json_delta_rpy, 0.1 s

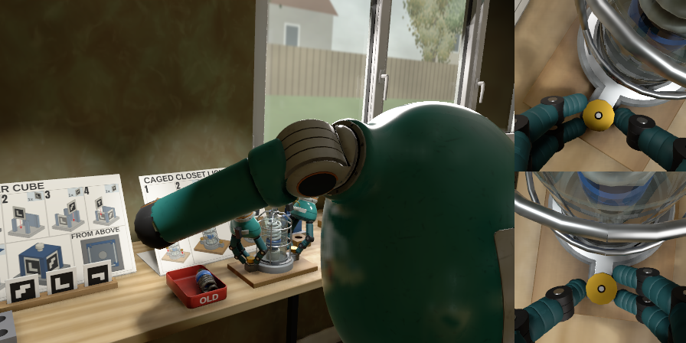R 453 -70 56, -7 34 -94, 98 17 -1, 21, tips 0 -19 146, 12 19 147, -12 19 146. L 449 91 55, 18 -29 -94, -87 -50 -1, 21, tips 0 19 145, 12 -19 147, -12 -19 146. Base. Camera -456 650 512, 83 -53 -19, -53 -85 3

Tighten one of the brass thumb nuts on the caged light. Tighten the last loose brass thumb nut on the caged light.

{"right": {"grip": 0.01, "thumb": {"thumb_x": 0.0, "thumb_y": 6.5, "thumb_z": -3.2}, "index": {"index_x": 0.0, "index_y": -5.1, "index_z": -1.9}, "middle": {"middle_x": 0.0, "middle_y": -5.1, "middle_z": -1.9}}, "left": {"grip": 0.00, "thumb": {"thumb_x": 0.0, "thumb_y": -2.8, "thumb_z": -1.6}, "index": {"index_x": 0.0, "index_y": 2.6, "index_z": -1.5}, "middle": {"middle_x": 0.0, "middle_y": 2.4, "middle_z": -1.1}}}
